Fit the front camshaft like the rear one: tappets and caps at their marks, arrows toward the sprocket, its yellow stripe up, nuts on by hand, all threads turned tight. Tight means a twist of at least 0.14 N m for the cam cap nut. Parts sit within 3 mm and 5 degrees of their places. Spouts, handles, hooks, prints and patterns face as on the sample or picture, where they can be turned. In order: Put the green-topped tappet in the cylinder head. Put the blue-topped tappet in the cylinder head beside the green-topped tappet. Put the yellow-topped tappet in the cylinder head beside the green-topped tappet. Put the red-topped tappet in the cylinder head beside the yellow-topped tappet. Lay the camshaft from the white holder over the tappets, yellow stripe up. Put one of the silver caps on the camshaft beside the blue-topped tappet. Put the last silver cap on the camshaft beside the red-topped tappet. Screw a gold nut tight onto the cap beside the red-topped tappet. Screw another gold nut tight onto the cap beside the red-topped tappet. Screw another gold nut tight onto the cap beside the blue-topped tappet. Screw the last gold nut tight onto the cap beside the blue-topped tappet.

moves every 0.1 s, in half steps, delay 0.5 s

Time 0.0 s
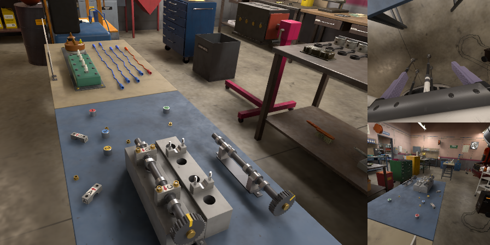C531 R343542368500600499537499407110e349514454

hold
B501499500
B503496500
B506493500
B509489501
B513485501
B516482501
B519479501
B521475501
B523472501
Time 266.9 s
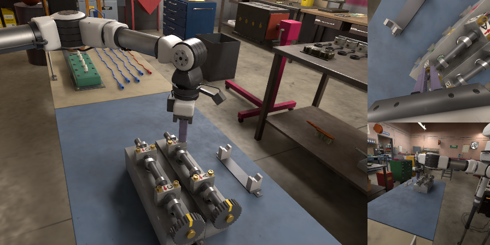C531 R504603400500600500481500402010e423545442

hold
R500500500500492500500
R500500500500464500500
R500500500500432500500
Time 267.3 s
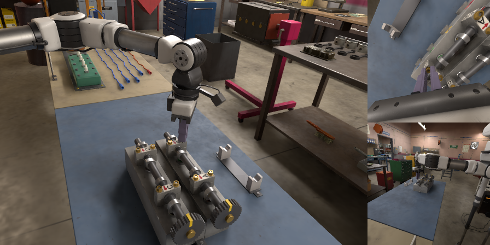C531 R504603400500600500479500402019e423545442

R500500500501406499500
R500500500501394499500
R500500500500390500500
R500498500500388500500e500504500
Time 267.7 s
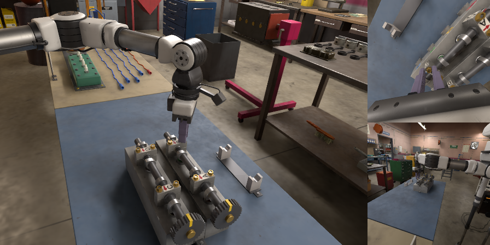C531 R504603400500600500491500400018e423544442

R500500500500388500500
R500500500500388500500
R500500500500388500500
R499500499500390500500
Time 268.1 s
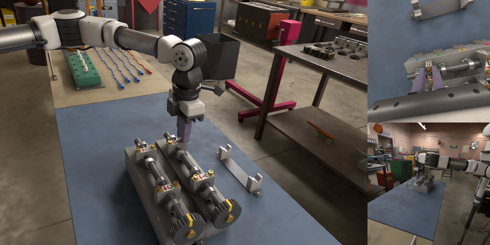C531 R504603400500600500562500421018e423543442

R500500500500390500500
R500500500501388499500
R500500500501388499500
R500500500500388500500
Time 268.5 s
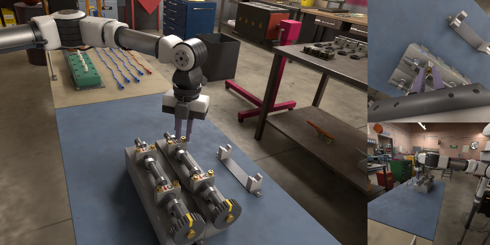C531 R504603400500600500600500493018e423543442

R500500500500388500500
R500500500500390500500
R500500500501390499500
R500500500501388499500
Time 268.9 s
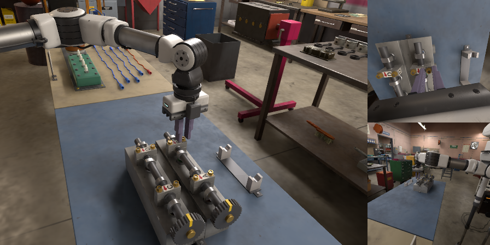C531 R504603400500600500572500569018e423542442

R500500500500388500500
R500500500500388500500
R500500500500388500500
R500500500501390499500
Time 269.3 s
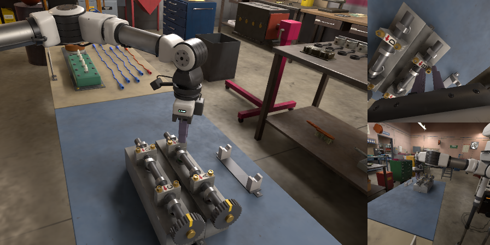C531 R504603400500600500497500600018e423540441

R500500500501390499500
R500500500500390500500e501498499
R500500500500398500500
R500500500500414500500
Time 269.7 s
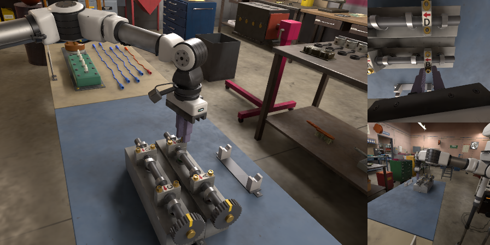C531 R504603400500600500424500564018e423538441

R500500500500450500500
R500500500
R500500500500498500500
hold
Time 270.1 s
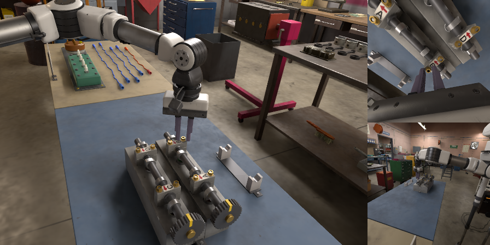C531 R504603400500600500401500490018e423536441

R500500500500500500483
hold
hold
hold
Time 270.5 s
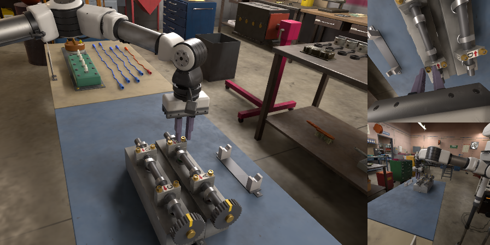C531 R504603400500600500405500468018e423536441

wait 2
R500500500500506500500
R500500500500536500500
R500500500500570500500
R500500500500592500500
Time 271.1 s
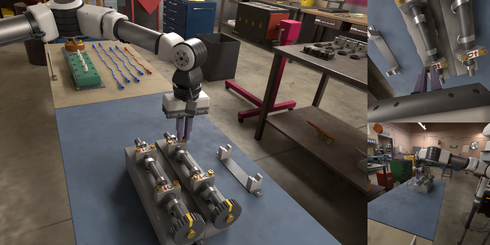C531 R504603400500600500405500468010e423536441

R499500499500604500500
R499500499499610501500
R497500500499612501500
R497500500499612501500
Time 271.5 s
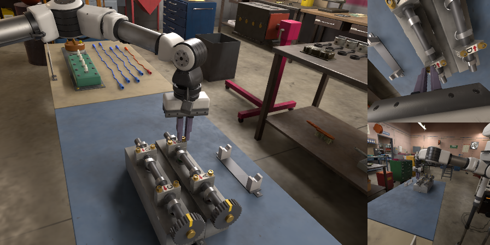C531 R504603400500600500400500494010e423536441

R497500500500612503500
R497500500500612503500
R497500500500612503500
R496500501500612503500
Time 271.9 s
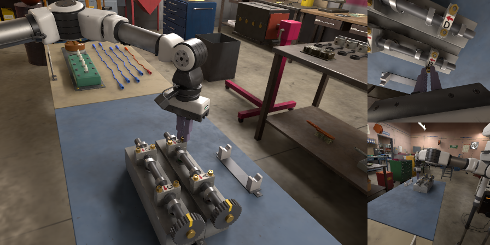C531 R504603400500600500427500568010e423538441

R497500503500612503500
R497500503501610501500
R497500503501610501500
R497500503501612501500
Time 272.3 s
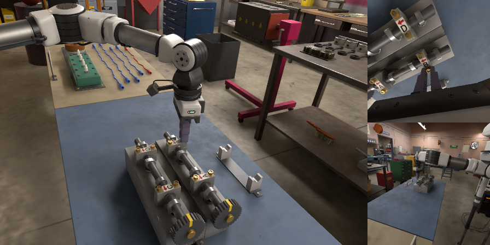C531 R504603399500600500501500600010e423540441

R497498503501612501500
R498498504501610501500
R498498504501610501500
R498498504501612501500
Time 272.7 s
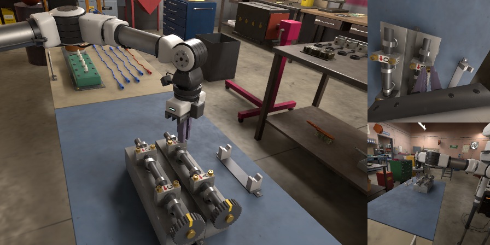C531 R504603399501600500575500566010e423542442

R498498504501612501500
R501498504501612501500
R501498504501610501500
R501498504501610501500
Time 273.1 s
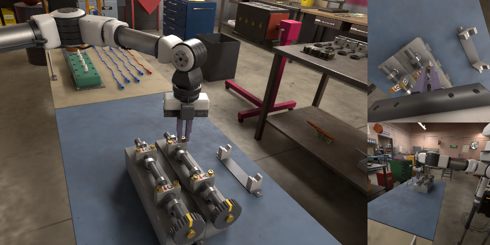C531 R504603399501600500599499489010e423543442

R501498504500610500500
R503498503500600500500
R501498501500584500500
R501498501500550500500
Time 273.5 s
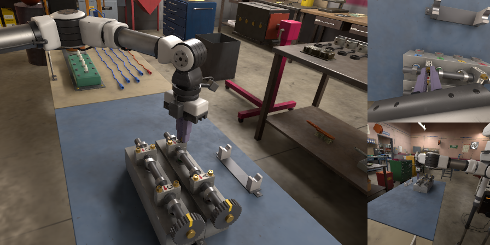C531 R504603399500600500558499419010e423544442

R501498501500518500500
hold
hold
R501498501500498500510
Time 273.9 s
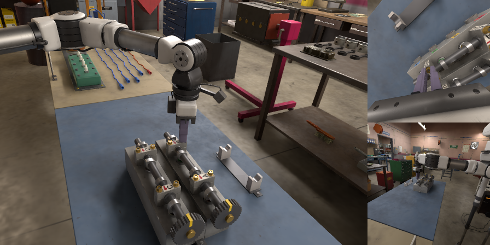C531 R504603400500600500488500401010e423544442

R501498501500498500508
hold
hold
R500500500500494500500
R500502500500464500500
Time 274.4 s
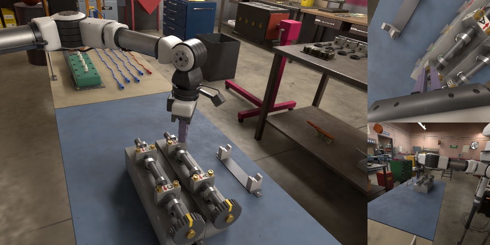C531 R504603400500600500480500402010e423544442

R500502500500430500500
R500500500500408500500e500500500
R500498500501396499500
R500500500501390499500
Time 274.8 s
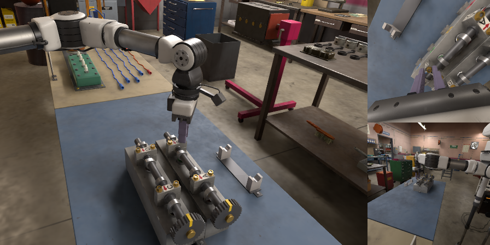C531 R504603400500600500482500402020e423544442

R500500500500388500500
R500500500500388500500
R500500500500388500500
R500500500500388500500e500502500
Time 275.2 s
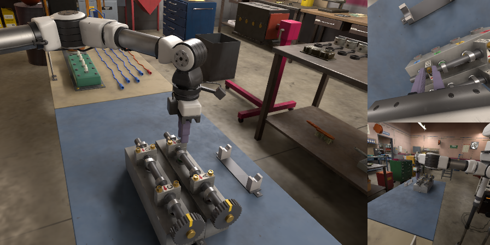C531 R504603400500600500544500410018e423544442

R500500500500388500500
R500500500500390500500
R500500500501390499500
R500500500501388499500
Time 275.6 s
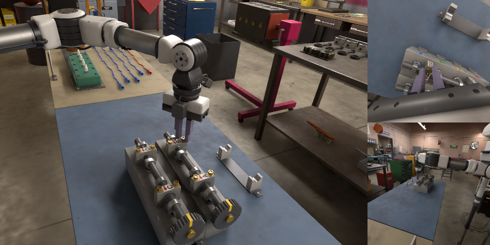C531 R504603400500600500596500473018e423543442

R500500500500388500500
R500500500500388500500
R500500500500388500500
R500500500501390499500
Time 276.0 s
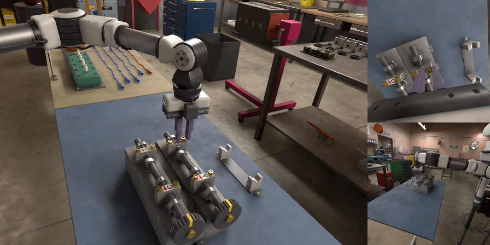C531 R504603400500600500585500553018e423542442

R500500500501390499500
R499500499500388500500
R500500500500388500500e500498500
R500500500501388499500
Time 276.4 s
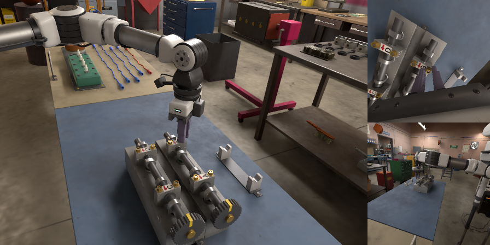C531 R504603400499600500517500598018e423540441

R500500500501388499500
R500500500500388500500
R500500500500390500500
R500500500500400500500
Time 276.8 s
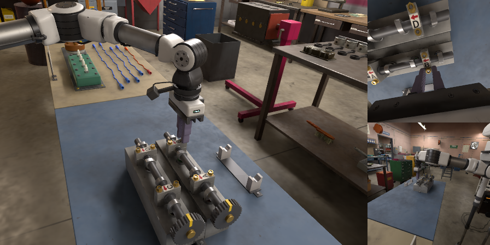C531 R504603400500600500439500579018e423539441

R500500500500416500500
R500500500500450500500
R500500500500482500500
hold
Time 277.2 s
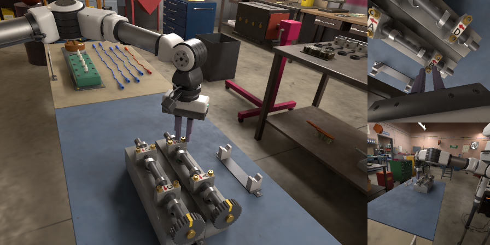C531 R504603400500600500400500508018e423537441

hold
R500498500500502500483
hold
hold
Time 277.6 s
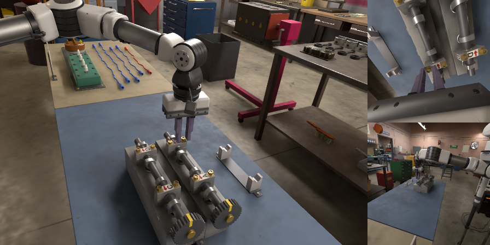C531 R504603400500600500405500468018e423536441

hold
hold
hold
R500500500500504500500
R500500500500526500500
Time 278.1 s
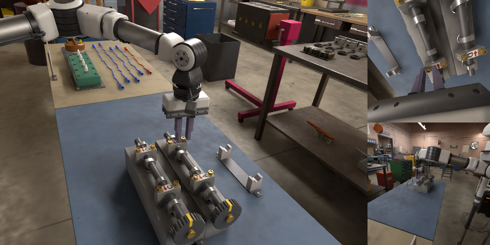C531 R504603400500600500405500468018e423536441

R500500500500552500500
R500500500500580500500
R500500500500602500500
R499500499500610500500
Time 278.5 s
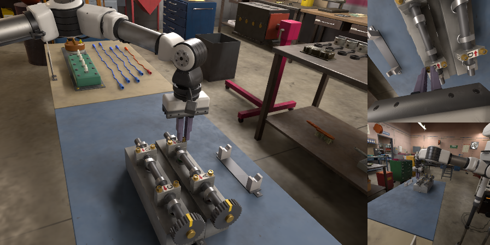C531 R504603400500600500405500469010e423536441

R497500500499610501500
R497500500499612501500
R497500500499612501500
R497500500499612501500
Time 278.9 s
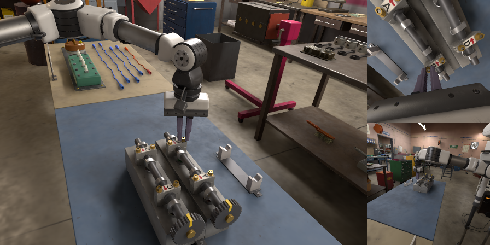C531 R504603400500600500401500514010e423537441

R497500500500612503500
R496500501501612501500
R496500501501610501500
R497500503500610503500
